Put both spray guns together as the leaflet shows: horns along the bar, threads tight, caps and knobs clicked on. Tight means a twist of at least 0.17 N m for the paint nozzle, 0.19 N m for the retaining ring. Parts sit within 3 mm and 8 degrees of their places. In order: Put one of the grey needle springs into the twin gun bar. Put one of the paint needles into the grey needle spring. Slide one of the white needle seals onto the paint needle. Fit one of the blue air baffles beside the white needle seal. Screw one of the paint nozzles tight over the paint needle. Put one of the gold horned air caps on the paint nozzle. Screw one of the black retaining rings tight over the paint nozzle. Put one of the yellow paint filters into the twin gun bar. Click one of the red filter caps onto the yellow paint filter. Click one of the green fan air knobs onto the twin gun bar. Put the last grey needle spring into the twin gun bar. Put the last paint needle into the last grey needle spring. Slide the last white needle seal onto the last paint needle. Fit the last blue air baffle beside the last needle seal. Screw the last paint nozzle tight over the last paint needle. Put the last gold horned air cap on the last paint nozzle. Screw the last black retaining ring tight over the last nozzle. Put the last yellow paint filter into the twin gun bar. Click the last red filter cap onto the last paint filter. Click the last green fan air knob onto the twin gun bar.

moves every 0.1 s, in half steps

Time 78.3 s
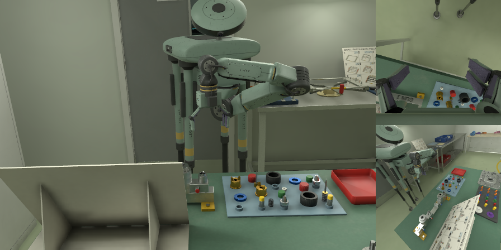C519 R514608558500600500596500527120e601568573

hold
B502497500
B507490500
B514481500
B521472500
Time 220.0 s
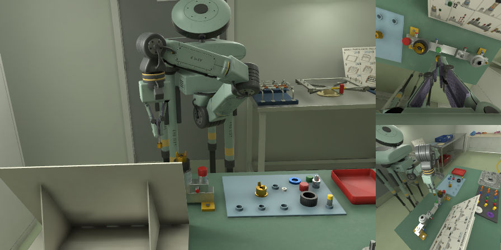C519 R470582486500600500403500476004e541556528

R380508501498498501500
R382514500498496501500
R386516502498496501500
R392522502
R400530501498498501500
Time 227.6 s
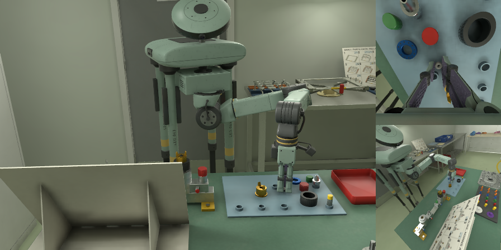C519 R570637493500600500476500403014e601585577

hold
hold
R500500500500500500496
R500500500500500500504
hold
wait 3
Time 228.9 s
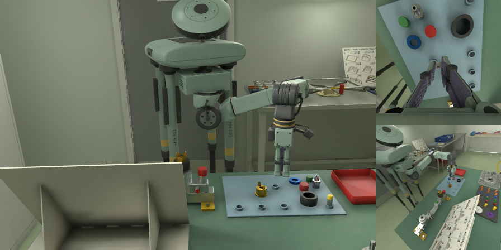C519 R566620492500600499473499404014e599577576

R422416496502510499500e473458463
R407430496500510500500
R401442495500508500500
R395450494500510500500
R391456492501510502500
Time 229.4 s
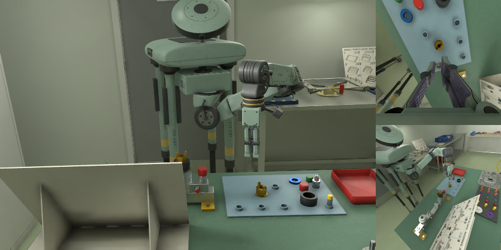C519 R541603491501600500465500406014e590566565

R391462492501510502500
R391464492500510500500
R388466492498510501500e450490435
R387468493498508501500e448504426
R388476492501508502500e442498431
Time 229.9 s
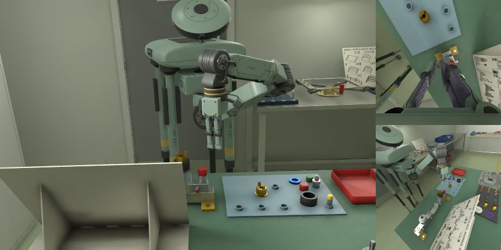C519 R513594490501600500457500410014e577561550

R387476493501510502500e431482440
R387478493498510501500e429494437
R387480493498510501500e423506433
R386484492500510500500e417500441
R384484493500510500500e410490452
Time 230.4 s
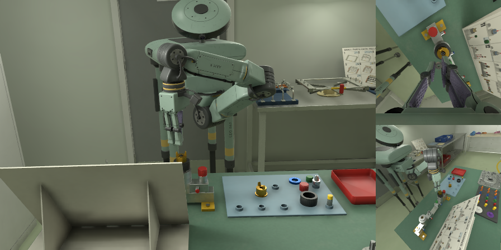C519 R483589488501600501449501414014e557560533

R384486493498508501500
R384488493498508501500
R386492492498510501500
R386494492498510501500
R384498493498510501500
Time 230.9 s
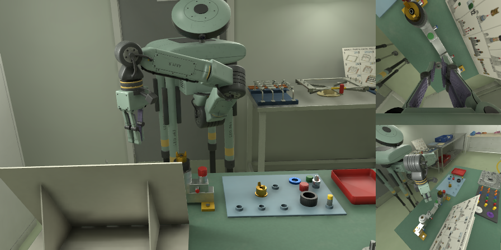C519 R453586486501600501443501418014e531557525

R383504491498510501500
R391514492498508501500
R404526492498508501500
R441538494
R476540496
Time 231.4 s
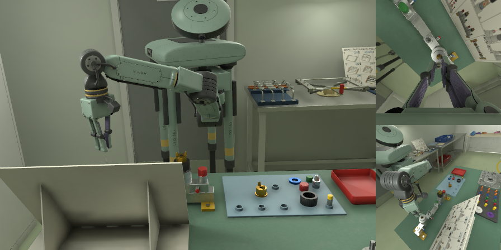C519 R431592485501600500437501422014e508560522

R500528497
hold
hold
R500500500
R500502500
R500512500
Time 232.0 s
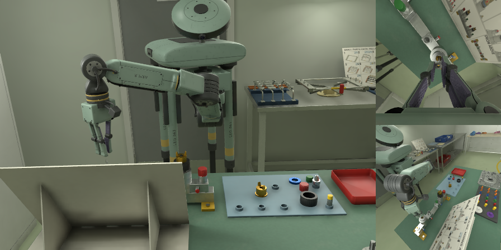C519 R431595485500600500437500422014e509561521

R502524499
R502526499
R500522497
R500526500
R500530500e510518490
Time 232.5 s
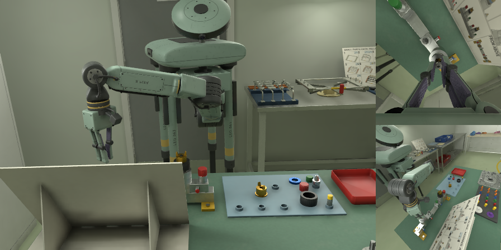C519 R431600485500600500437500422014e511563519

R500526500
R500518500
R500510500
hold
R500500500
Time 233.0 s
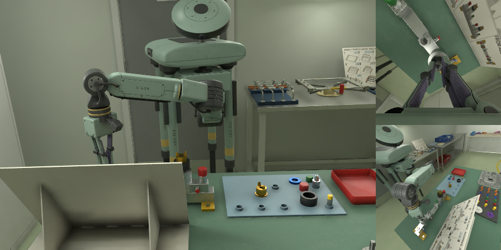C519 R431605485500600500437500422014e512566518

hold
R500498500500500500510
hold
R500500500
hold
R500496500
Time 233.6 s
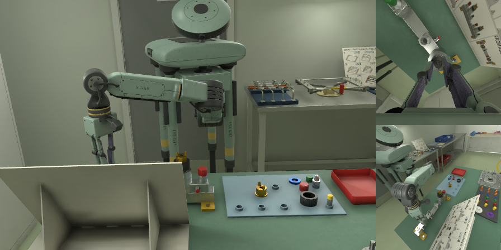C519 R431605485500600500437500422024e512566518

R500476500
R501450502
R511422501
R527408504
R559418509
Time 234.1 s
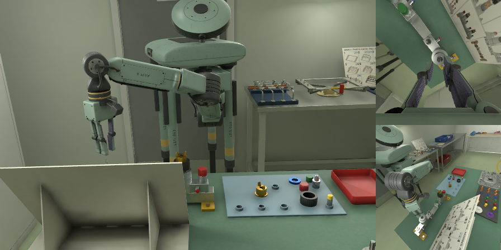C519 R434590485500600500438500422024e511560521

R588442514500502500527
R611468514
R615484515
R616496517e609502520
R619502517
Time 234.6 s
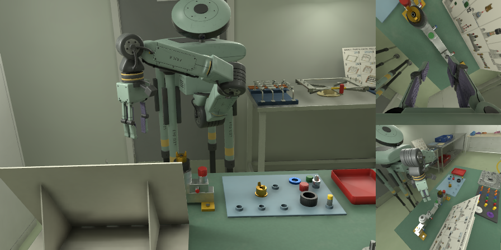C519 R460582489500600499437499422048e535555527

R616510517
R616514517
R616518517
R616518517e594526540
R616522517e592534541
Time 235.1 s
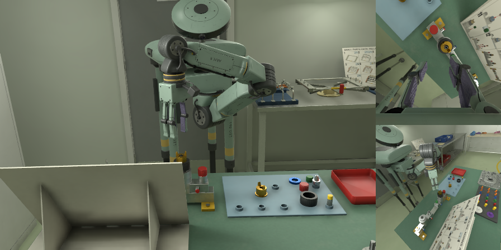C519 R489585493500600500437499422051e561559536

R616524517e588536545
R616526517e583536552
R613528517e577538554
R612528515e569524567
R612530515e564514580
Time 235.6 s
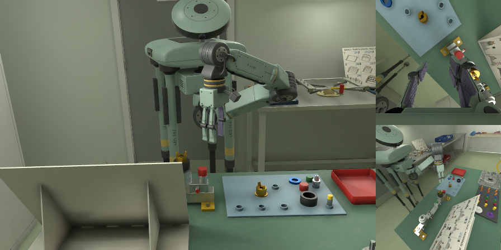C519 R518591497500600500437500423051e582568550

R613532517e559514583
R613534517e552510587
R612534515e547516580
R608534516e537510581
R611538516e531508580
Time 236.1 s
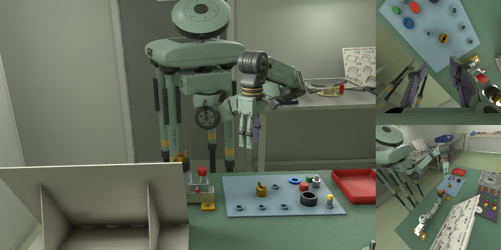C519 R547600501500600500437500423051e595571571

R609538518
R608542516e524518568
R607546514e517512566
R601550514e515516557
R590552513e517530543
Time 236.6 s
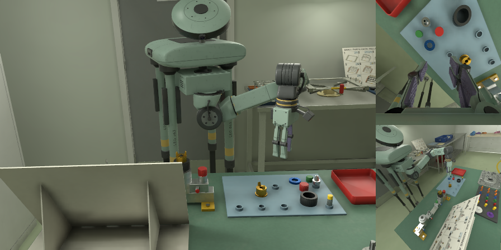C519 R575611505500600500437500422051e600575588

R559550509
R529544505
R508526501
hold
hold
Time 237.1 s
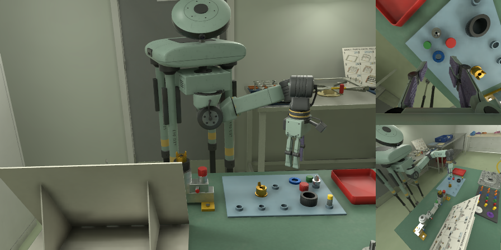C519 R583620506500600500437500422051e603581592

hold
R500518500
R500538500
R500556500
R500564500
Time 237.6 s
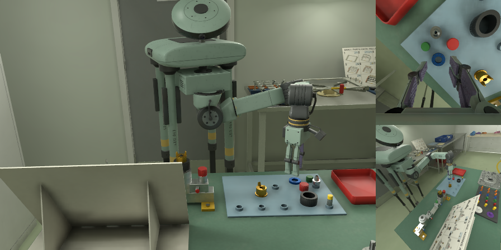C519 R583628506500600500437500423051e604584592

R500554500
R500538500
R500522500
R500516500
R500510500
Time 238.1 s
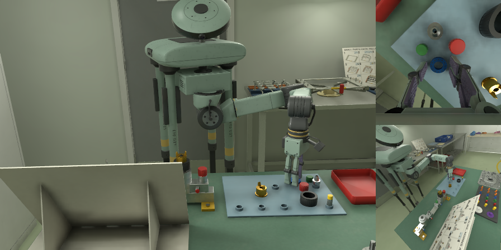C519 R583636506500600500437500422051e605588593

hold
hold
R500500500500500500483
hold
hold
hold
